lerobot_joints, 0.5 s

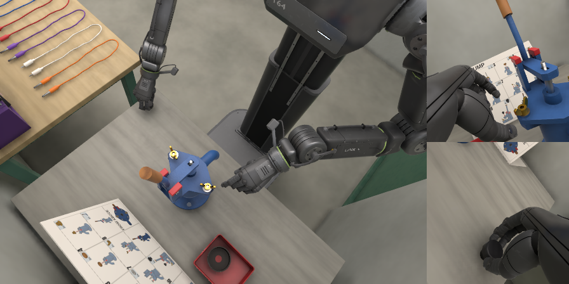R joints -10 48 -37 79 32 -9 11, 327 -330 26, 0 0 -100, 94 33 0, 21, tips 13 23 104, 20 57 105, 4 57 105, -8 33 52, -17 33 47. L joints -16 31 -28 127 -8 -39 53, 403 98 273, 34 -38 -86, -93 1 -37, 30, tips 12 -10 105, 12 -69 106, 5 -37 62, -9 -33 55, -18 -33 50. Torso joints 902. Base. Camera 616 144 962, -34 -20 -92, -68 73 9
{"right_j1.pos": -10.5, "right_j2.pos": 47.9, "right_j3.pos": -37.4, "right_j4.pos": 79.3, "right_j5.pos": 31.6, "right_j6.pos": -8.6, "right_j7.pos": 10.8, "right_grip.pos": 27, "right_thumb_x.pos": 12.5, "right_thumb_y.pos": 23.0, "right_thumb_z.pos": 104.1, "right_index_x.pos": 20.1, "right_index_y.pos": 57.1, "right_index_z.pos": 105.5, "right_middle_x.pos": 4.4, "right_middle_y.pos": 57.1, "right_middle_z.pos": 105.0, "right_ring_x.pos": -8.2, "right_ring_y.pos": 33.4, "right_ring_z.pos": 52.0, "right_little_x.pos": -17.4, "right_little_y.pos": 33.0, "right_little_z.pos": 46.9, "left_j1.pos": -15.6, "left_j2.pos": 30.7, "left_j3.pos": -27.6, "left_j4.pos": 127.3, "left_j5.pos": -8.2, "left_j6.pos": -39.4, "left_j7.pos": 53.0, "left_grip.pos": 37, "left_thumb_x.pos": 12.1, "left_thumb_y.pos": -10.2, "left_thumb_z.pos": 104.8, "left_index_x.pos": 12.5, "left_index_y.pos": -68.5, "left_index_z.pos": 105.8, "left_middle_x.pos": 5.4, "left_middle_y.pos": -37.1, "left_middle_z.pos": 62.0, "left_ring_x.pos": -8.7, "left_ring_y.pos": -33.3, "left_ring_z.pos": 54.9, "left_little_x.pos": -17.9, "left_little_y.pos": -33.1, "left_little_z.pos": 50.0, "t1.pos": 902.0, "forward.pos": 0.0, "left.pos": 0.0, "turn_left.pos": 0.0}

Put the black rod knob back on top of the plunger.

{"right_j1.pos": -12.6, "right_j2.pos": 48.9, "right_j3.pos": -34.7, "right_j4.pos": 83.0, "right_j5.pos": 30.8, "right_j6.pos": -10.8, "right_j7.pos": 11.5, "right_grip.pos": 8, "right_thumb_x.pos": 14.5, "right_thumb_y.pos": 42.4, "right_thumb_z.pos": 97.5, "right_index_x.pos": 19.0, "right_index_y.pos": 45.7, "right_index_z.pos": 102.4, "right_middle_x.pos": 4.4, "right_middle_y.pos": 47.9, "right_middle_z.pos": 101.9, "right_ring_x.pos": -8.1, "right_ring_y.pos": 34.2, "right_ring_z.pos": 47.7, "right_little_x.pos": -17.8, "right_little_y.pos": 34.0, "right_little_z.pos": 43.7, "left_j1.pos": -15.7, "left_j2.pos": 30.7, "left_j3.pos": -27.6, "left_j4.pos": 127.3, "left_j5.pos": -8.2, "left_j6.pos": -39.4, "left_j7.pos": 53.0, "left_grip.pos": 38, "left_thumb_x.pos": 12.1, "left_thumb_y.pos": -10.4, "left_thumb_z.pos": 104.8, "left_index_x.pos": 12.5, "left_index_y.pos": -69.3, "left_index_z.pos": 105.8, "left_middle_x.pos": 5.5, "left_middle_y.pos": -37.1, "left_middle_z.pos": 62.1, "left_ring_x.pos": -8.8, "left_ring_y.pos": -33.4, "left_ring_z.pos": 55.0, "left_little_x.pos": -17.6, "left_little_y.pos": -33.1, "left_little_z.pos": 49.9, "t1.pos": 902.1, "forward.pos": 0.2, "left.pos": 0.0, "turn_left.pos": 0.0}
